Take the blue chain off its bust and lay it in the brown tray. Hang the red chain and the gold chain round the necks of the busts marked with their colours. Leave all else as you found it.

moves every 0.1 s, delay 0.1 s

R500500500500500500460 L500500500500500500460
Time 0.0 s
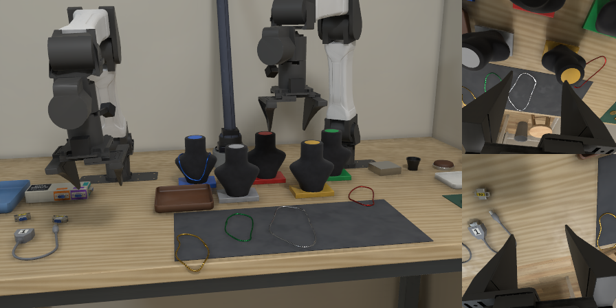C516 R436576462501600500599499511075 L531561510500600501599500510075

R504498508500500498460 L508499498499501501460
R510495520499501495460 L519498494496503503460
R516493538498502491479 L535498489496505503472
R522491552497502487500 L549500484499506502500
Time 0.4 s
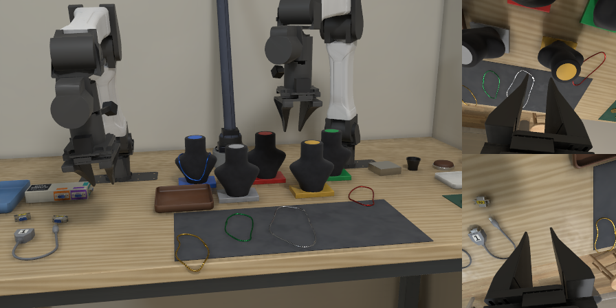C516 R439575469507600501599493510016 L538561507498600499600502507020

R526491561497501485500 L554509481501507501500
R527493565498501485500 L551520481502508500500
R527495566500501485500 L546534482502509500500
R526496565501501485500 L542545484503509501500
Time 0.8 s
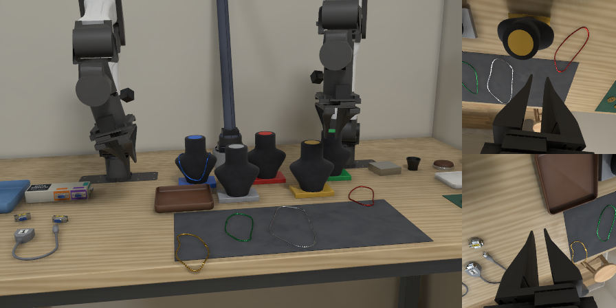C516 R449571494525597499596475508016 L557567499499600500600501497020

R525497565503501485500 L540553487503509501500
R524496565504501486500 L537554489502508501500
R524500557503500487500 L532547491501507501500
R524506546502500488500 L525538493501506501500
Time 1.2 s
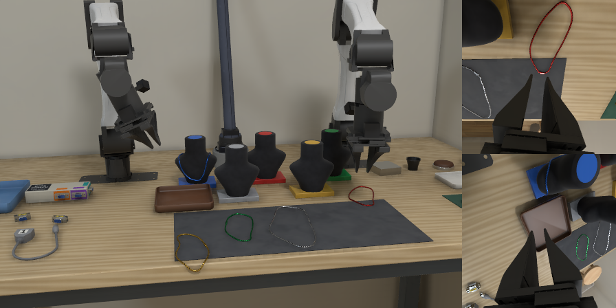C516 R459570519542591502590458506016 L572586493499600501599501486020

R520512530501500492500 L516526496
R514515515 L507515500502502501500
R509511506499499498500 L502508502
R504506502
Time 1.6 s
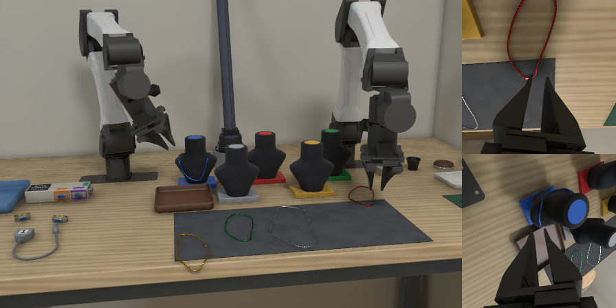C516 R465574526548588503588452505016 L576591491499600501599501483020

R502502501
hold
hold
R502503502500501499500
R504505504500501498500
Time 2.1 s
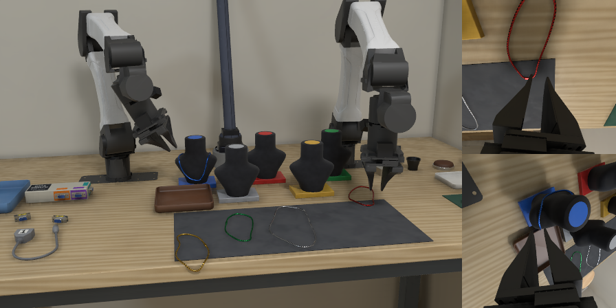C516 R465574526548588503587452506016 L576591491499600501599501483020

R506507506501501497500
R508509506501501496500
R509511505501501496500
R508511504
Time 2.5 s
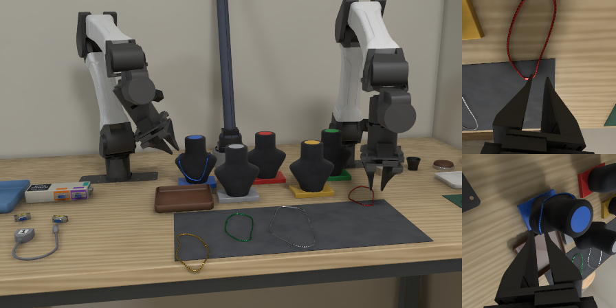C516 R468577528550586503586450504016 L576591491499600501599501483020

R506510503
R504508502501500499500
R503508501501500500500
hold
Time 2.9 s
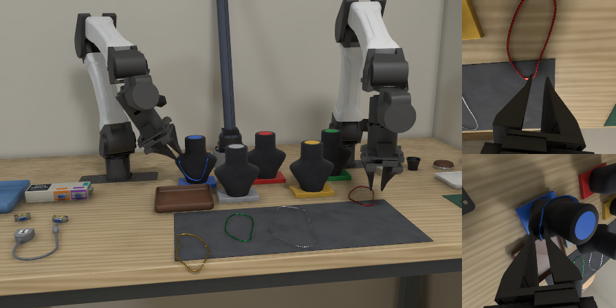C516 R469580528551586502586449503016 L576591491499600501599501483020

hold
hold
hold
hold
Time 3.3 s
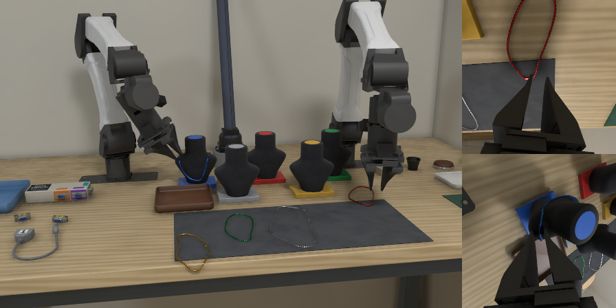C516 R469580528551586503586449503016 L576591491499600501599501483020

hold
hold
hold
hold
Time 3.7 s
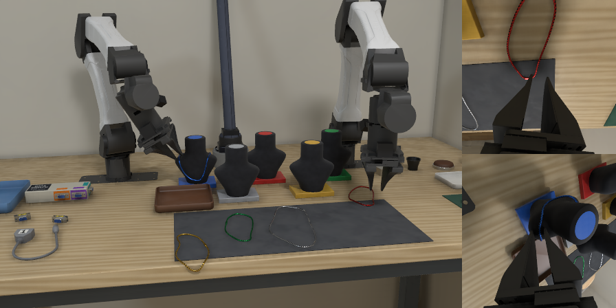C516 R469580528551586503586449503016 L576591491499600501599501483020

hold
hold
R503508501501500500490
hold
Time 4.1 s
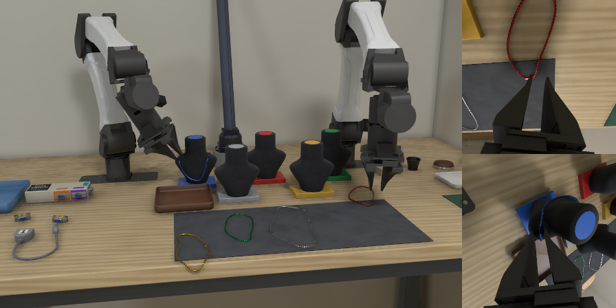C516 R469580528551586503586449503016 L576591491499600501599502483020

hold
R503506500500500499497
R503502500
R502489501500500500506
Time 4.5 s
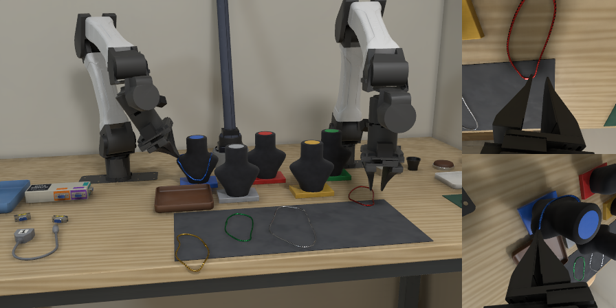C516 R469580529551586503586449503000 L576591491499600501599502483020

R503473501
R505461500500500500497
R510457497498501500500
R521462497498501500506
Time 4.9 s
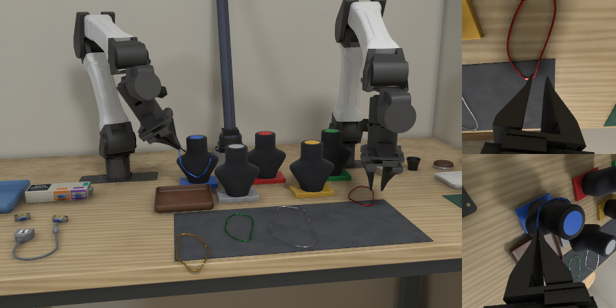C516 R470570529551586503586449503000 L576591491499600501599502483020

R528470497499501499500
R520483499
hold
hold
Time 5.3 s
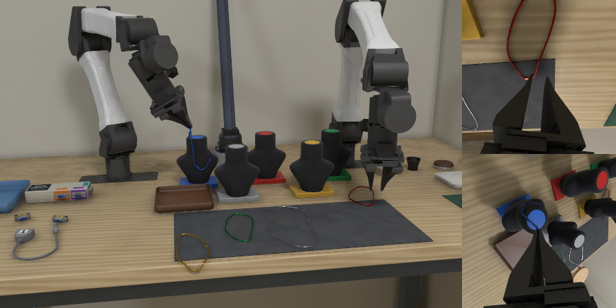C516 R478561528552585502585448503003 L576591491499600501599502483020

hold
R500500500500500500500 L500500500500500500500
hold
hold
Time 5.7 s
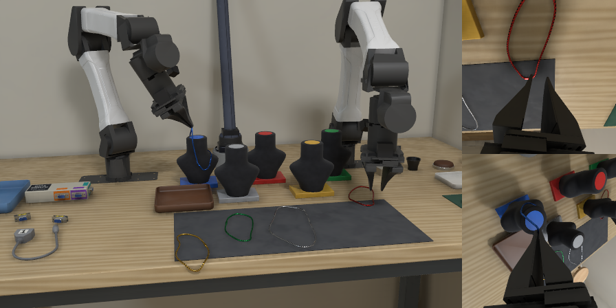C516 R478561528552585502585448503003 L576591491499600501599501483020

hold
hold
hold
hold
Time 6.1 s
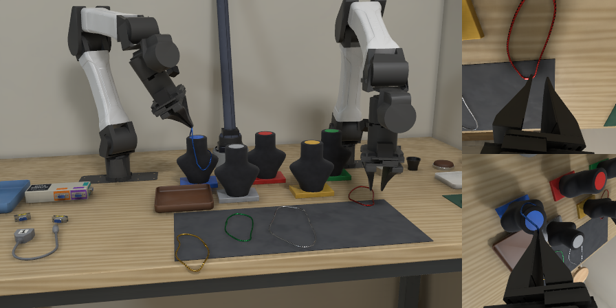C516 R478561528552585502585448503003 L576591491499600501599501483020

hold
hold
hold
hold
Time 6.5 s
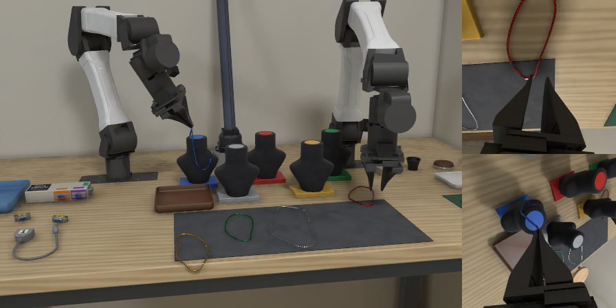C516 R478561528552585502585448503003 L576591491499600501599501483020

hold
hold
hold
R517475500500500501500
